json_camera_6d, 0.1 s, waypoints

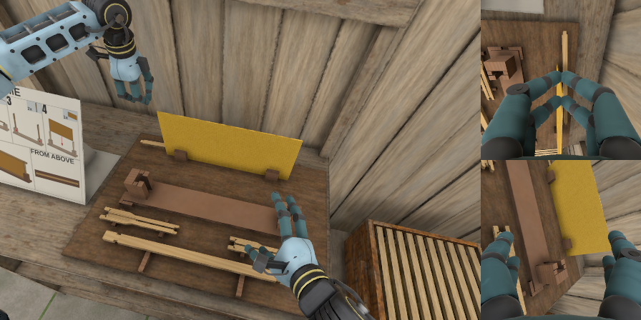R 61 137 523, -33 -40 86, 40 -88 -25, 112, tips 19 -66 131, 19 66 131, -19 66 131, -19 -66 131. L -263 -164 660, -5 55 84, 20 -81 54, 0, tips 19 7 131, 19 -6 131, -19 -6 131, -19 7 131. Base. Camera 679, 7 -62 -78
{"right": {"position": [0.061, 0.137, 0.523], "rotation": [-0.855, -0.259, -0.449, 0.400, -0.880, -0.254], "gripper": 0.112, "thumb": [0.019, -0.066, 0.131], "index": [0.019, 0.066, 0.131], "middle": [-0.019, 0.066, 0.131], "ring": [-0.019, -0.066, 0.131]}, "left": {"position": [-0.263, -0.164, 0.660], "rotation": [-0.977, -0.200, 0.069, 0.205, -0.814, 0.544], "gripper": 0.000, "thumb": [0.019, 0.007, 0.131], "index": [0.019, -0.006, 0.131], "middle": [-0.019, -0.006, 0.131], "ring": [-0.019, 0.007, 0.131]}, "base": [0.000, 0.000, 0.000]}

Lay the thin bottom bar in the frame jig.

{"right": {"position": [0.061, 0.137, 0.523], "rotation": [-0.856, -0.255, -0.449, 0.398, -0.880, -0.258], "gripper": 0.112, "thumb": [0.019, -0.066, 0.131], "index": [0.019, 0.066, 0.131], "middle": [-0.019, 0.066, 0.131], "ring": [-0.019, -0.066, 0.131]}, "left": {"position": [-0.275, -0.159, 0.697], "rotation": [-0.978, -0.195, 0.066, 0.199, -0.808, 0.555], "gripper": 0.024, "thumb": [0.019, 0.022, 0.131], "index": [0.019, -0.022, 0.131], "middle": [-0.019, -0.022, 0.131], "ring": [-0.019, 0.022, 0.131]}, "base": [0.000, 0.000, 0.000]}
